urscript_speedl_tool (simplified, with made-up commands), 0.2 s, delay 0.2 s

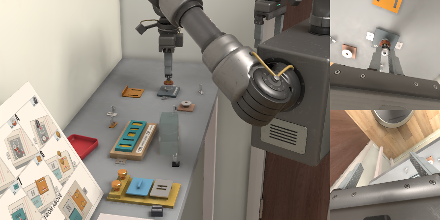R 302 511 1556, 0 100 0, -61 0 -79, 110. L 7 621 1603, 0 100 0, 11 0 99, 18. Base. Camera 1562, 0 43 90, 100 1 0

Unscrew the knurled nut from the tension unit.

right: speedl(in_tool([0.000, 0.000, 0.000, 0.00, 0.00, 0.00]), a=5)
right: rq_move(0)
left: speedl(in_tool([0.001, -0.001, -0.006, 0.00, 0.00, -2.05]), a=5)
left: rq_move(255)
set_base([0.000, 0.000, 0.00])
